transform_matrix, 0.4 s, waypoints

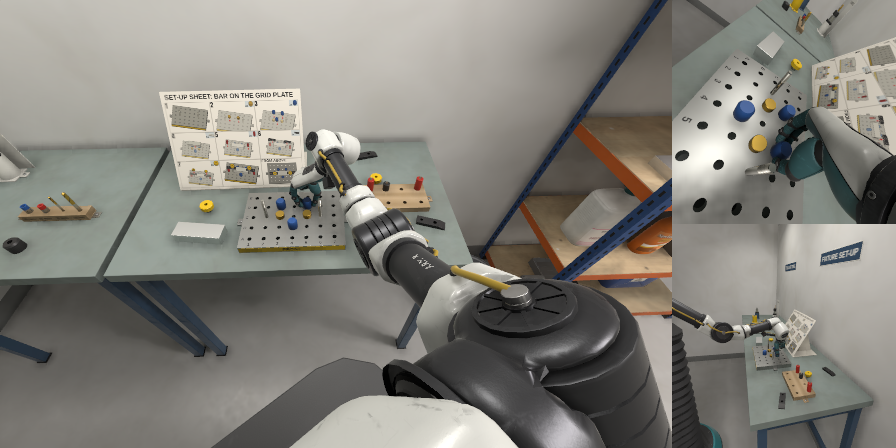R 601 -328 45, 0 0 -100, 70 72 0, 21, tips 14 27 125, 23 63 125, 6 64 126, -10 43 56, -22 42 51. Base. Head -35 50. Camera 55 -49 679, 52 -37 -77, -58 -81 0
matrix: -0.717 0.697 0.004 0.601 0.697 0.717 -0.002 -0.328 -0.005 0.001 -1.000 0.045; gripper: 0.021; thumb: 0.014 0.027 0.125; index: 0.023 0.063 0.125; middle: 0.006 0.064 0.126; ring: -0.010 0.043 0.056; little: -0.022 0.042 0.051
base: 0.000 0.000 0.000
head: -0.619 0.879

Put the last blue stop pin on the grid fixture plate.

matrix: -0.712 0.702 0.001 0.600 0.702 0.712 0.009 -0.328 0.006 0.007 -1.000 0.060; gripper: 0.046; thumb: 0.015 0.011 0.124; index: 0.024 0.081 0.125; middle: 0.006 0.082 0.125; ring: -0.010 0.041 0.059; little: -0.021 0.040 0.053
base: 0.000 0.000 0.001
